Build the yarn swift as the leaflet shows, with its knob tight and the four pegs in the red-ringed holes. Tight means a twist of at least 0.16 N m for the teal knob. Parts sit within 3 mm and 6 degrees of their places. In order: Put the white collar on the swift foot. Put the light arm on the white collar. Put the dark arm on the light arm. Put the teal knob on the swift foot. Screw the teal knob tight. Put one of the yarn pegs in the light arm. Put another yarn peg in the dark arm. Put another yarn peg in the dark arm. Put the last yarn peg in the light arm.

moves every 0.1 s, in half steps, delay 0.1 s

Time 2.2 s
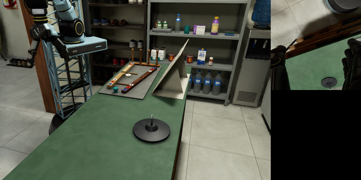C527 R390576489500600499568501574152t500408676i530590678m500590678r470590678e368448587

R534498504500494498500 B500500483
R536498506500494498500 B500500482
R538500506500494500500 B500500482
R542500506500492500500 B500500481
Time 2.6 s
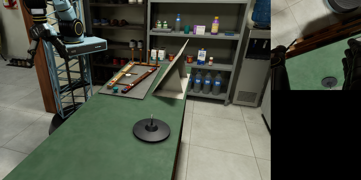C527 R389576489500600499568501573152t500408676i530590678m500590678r470590678e366448587

R544500506500492500500 B500500480
R542500506500492500500 B500500479
R542500506500492500500 B500500479
R546500506500492500500 B500500479
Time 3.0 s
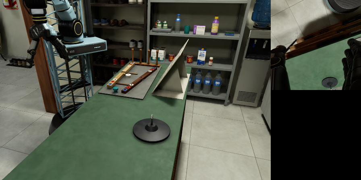C527 R389576489500600499568501573152t500408676i530590678m500590678r470590678e365448586

R548500507500492500500 B500500478
R548500509500492500500 B500500478
R548500509500490498500 B500500477
R550498507500490498500 B500500477
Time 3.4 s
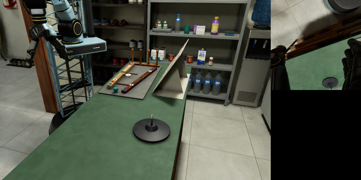C527 R389576489500600499568501573152t500408676i530590678m500590678r470590678e364448586

R552500507500490500500 B500500477
R554500507500490500500 B500500476
R554500509500492500500 B500500475
R552500509500492500500 B500500475
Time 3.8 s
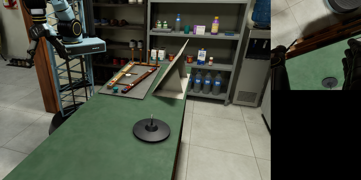C527 R389576489500600499568501573152t500408676i530590678m500590678r470590678e362448586

R554500509500490500500 B500500476
R556500509500490498500 B500500475
R556500509500490498500 B500500475
R556500507500490500500 B500500475
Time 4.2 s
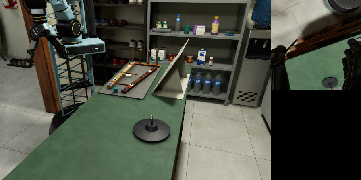C527 R389576489500600499569501573152t500408676i530590678m500590678r470590678e361448585

R558500507500490500500 B500500474
R558500509500488500500 B500500474
R554500509500488500500 B500500474
R558500509500490500500 B500500474
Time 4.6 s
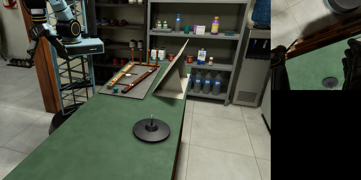C527 R389576489500600499568501573152t500408676i530590678m500590678r470590678e359448585

R560500509500490498500 B500500474
R560500509500490498500 B500500475
R558498509500490500500e507504490 B500500474
R558500507500490500500e507504490 B500500474
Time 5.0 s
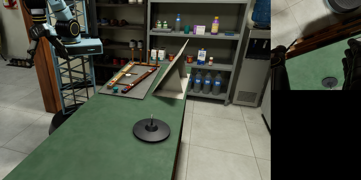C527 R389576489500600499568501573152t500408676i530590678m500590678r470590678e357449584

R556500507500490500500 B500500474
R558500509500488500500 B500500475
R560498509500488498500 B500500475
R558500509500490498500 B500500475
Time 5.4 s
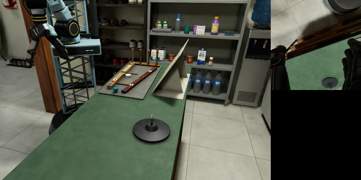C527 R390576489499600499568501573152t500408676i530590678m500590678r470590678e355449583

R556500509500490500500 B500500475
R556500509500490500500 B500500475
R558498509500490500500 B500500476
R556498507500490500500 B500500476
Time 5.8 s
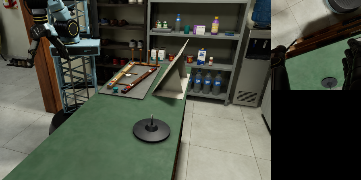C527 R390576489500600499568501573152t500408676i530590678m500590678r470590678e353449583

R556500507500490500500 B500500476
R552500509500490498500 B500500477
R552500509500490498500 B500500477
R552500509500490500500 B500500477
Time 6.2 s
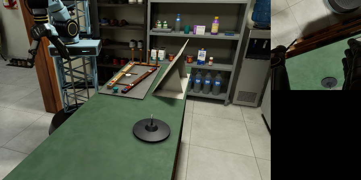C527 R391576489500600499568501574152t500408676i530590678m500590678r470590678e351450582

R552500509500490500500 B500500478
R552500509500492500500 B500500479
R550500509500492500500 B500500479
R548500507500490500500 B500500479
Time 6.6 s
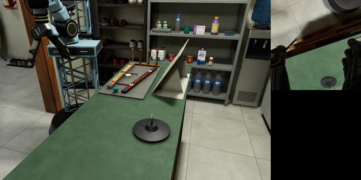C527 R392576489499600499567501574152t500408676i530590678m500590678r470590678e350450582

R546500508500490498500 B500500480
R546500508500492498500 B500500481
R546500508500492500500 B500500481
R544500506500492500500 B500500482
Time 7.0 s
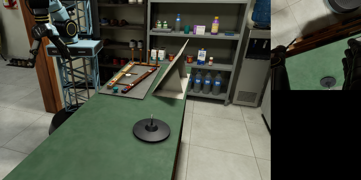C527 R392576489500600499567501574152t500408676i530590678m500590678r470590678e349450581

R542500506500492500500 B500500483
R540498506500492500500 B500500483
R540498506500494500500 B500500484
R538500508500494498500 B500500485
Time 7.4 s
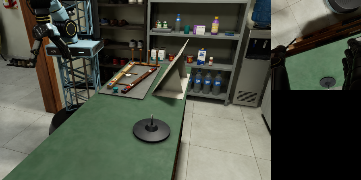C527 R393576489500600499566501575152t500408676i530590678m500590678r470590678e348451581

R536500508500494498500 B500500485
R536500506500494500500 B500500486
R534500506500494500500 B500500487
R532500506500494500500 B500500488
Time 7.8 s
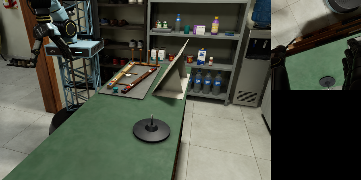C527 R394576489500600499566501575152t500408676i530590678m500590678r470590678e347451580

R528500505500494500500 B500500488
R528500503500494500500 B500500489
R526500503 B500500490
R524500505500496500500 B500500491
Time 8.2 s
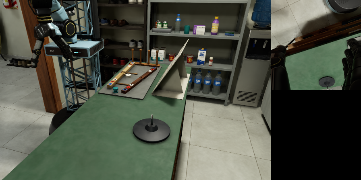C527 R395576489500600499566501575152t500408676i530590678m500590678r470590678e347451580

R522500505500496500500 B500500492
R520500503500496500500 B500500493
R520500503500496500500 B500500493
R518500503500496498500 B500500494
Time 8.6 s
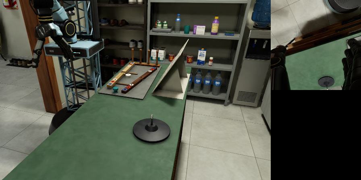C527 R396576490500600499565501576152t500408676i530590678m500590678r470590678e347452579

R514500503 B500500495
R512498503500498500500 B500500496
R512498503 B500500497
R510500501500498500500
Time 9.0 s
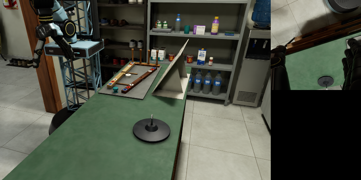C527 R397576490500600499565501576152t500408676i530590678m500590678r470590678e346452579

R508500500 B500500499
hold
R504500502
R504500502500498500500
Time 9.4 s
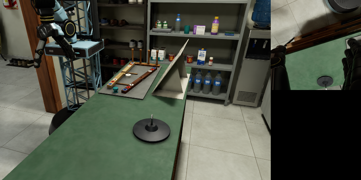C527 R398576490500600499565501576152t500408676i530590678m500590678r470590678e347452579

hold
hold
hold
B501500500
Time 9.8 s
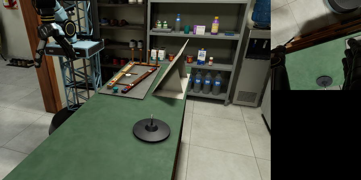C527 R398576490500600499564501577152t500408676i530590678m500590678r470590678e347452579

B506500499
B515500499
B524500498
B532500498
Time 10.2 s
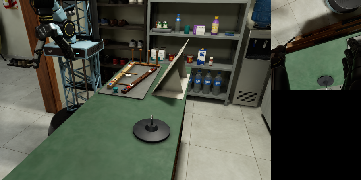C527 R396576485500600499564501577152t500408676i530590678m500590678r470590678e345452573

B539500497
B546500496
B553500495
B559500495
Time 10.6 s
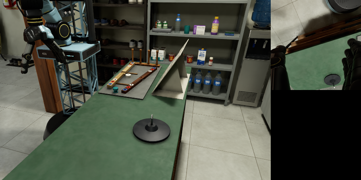C527 R388576463500600499565501576152t500408676i530590678m500590678r470590678e339452555

B564500495
B568500495
B570500494
B571499494
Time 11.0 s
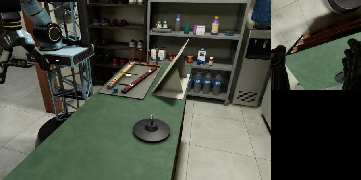C527 R379576438500600499566501575152t500408676i530590678m500590678r470590678e330452528

B572499494
B571500496
B569500496
B566499494
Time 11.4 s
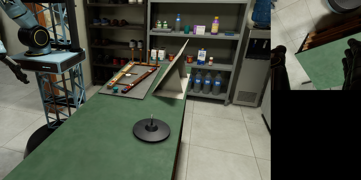C527 R366576406500600499567501574152t500408676i530590678m500590678r470590678e320452500

B562499494
B557500497
B550500498
B544500497
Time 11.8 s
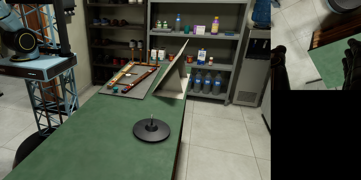C527 R358576385500600499568501573152t500408676i530590678m500590678r470590678e311452477

B537500497
B529500497
B519500498
B511500499
